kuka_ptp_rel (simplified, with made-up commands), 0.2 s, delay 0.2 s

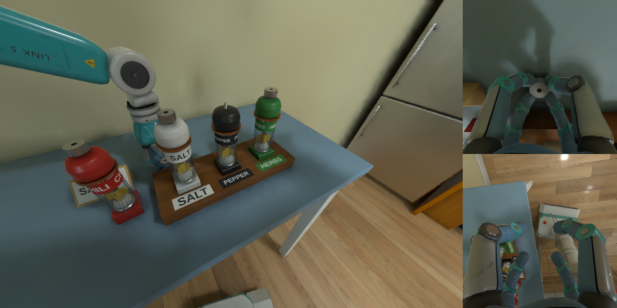R joints 77 110 -69 131 -71 85 76, 296 -413 1124, -1 0 -100, -80 59 1, 49, tips 0 -31 123, 32 0 123, 0 32 123, -32 0 123. L joints 76 23 -95 70 -93 64 35, 487 90 840, -1 0 -100, 88 -47 -1, 21, tips 0 17 124, 18 0 124, 0 -18 124, -17 0 124. Torso joints 525. Base. Head -13 42. Camera 158 -18 1126, 73 -16 -67, -22 -98 0

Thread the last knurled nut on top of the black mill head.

R: GRIP(49.8)
L: PTP_REL {A1 1.25, A2 1.33, A3 0.60, A4 2.11, A5 0.63, A6 1.15, A7 2.17}
L: GRIP(4.5)
L: SET_thumb({thumb_x 0.0, thumb_y 4.7, thumb_z 2.9})
L: SET_index({index_x 7.3, index_y 0.0, index_z 4.9})
L: SET_middle({middle_x 0.0, middle_y -7.0, middle_z 4.7})
L: SET_ring({ring_x -6.3, ring_y 0.0, ring_z 5.0})
